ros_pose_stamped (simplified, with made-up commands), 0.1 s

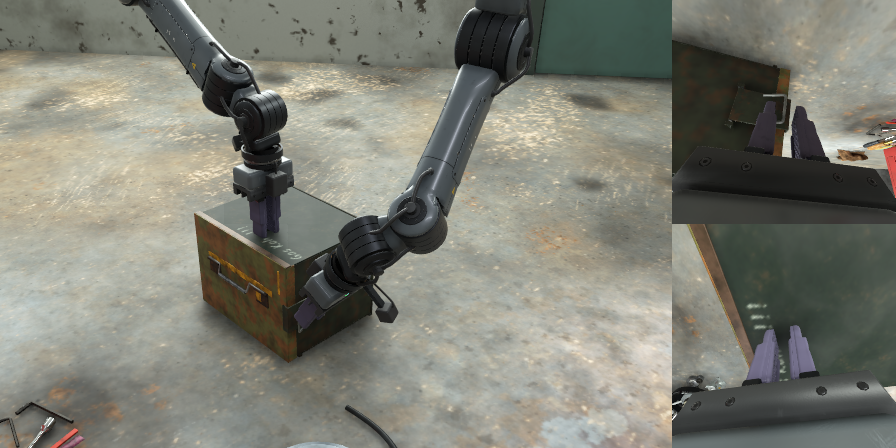R 111 -129 209, 0 0 -100, -90 44 0, 17. L 222 0 129, -19 -51 -84, 93 -36 0, 22. Base. Camera 1057 349 790, -82 -30 -48, -35 94 1
right_pose: {position: {x: 0.1106, y: -0.1290, z: 0.2090}, orientation: {x: -0.528, y: 0.849, z: 0.000, w: 0.000}}
right_gripper: {position: 0.0172}
left_pose: {position: {x: 0.2218, y: -0.0002, z: 0.1285}, orientation: {x: 0.790, y: 0.543, z: -0.235, w: 0.163}}
left_gripper: {position: 0.0224}
base: {forward: 0.0000, left: 0.0000, turn_left: 0.000}

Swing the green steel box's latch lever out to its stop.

right_pose: {position: {x: 0.1106, y: -0.1291, z: 0.2010}, orientation: {x: -0.528, y: 0.849, z: 0.002, w: 0.002}}
right_gripper: {position: 0.0173}
left_pose: {position: {x: 0.2206, y: -0.0028, z: 0.1215}, orientation: {x: 0.790, y: 0.543, z: -0.234, w: 0.163}}
left_gripper: {position: 0.0228}
base: {forward: -0.0001, left: 0.0002, turn_left: 0.000}
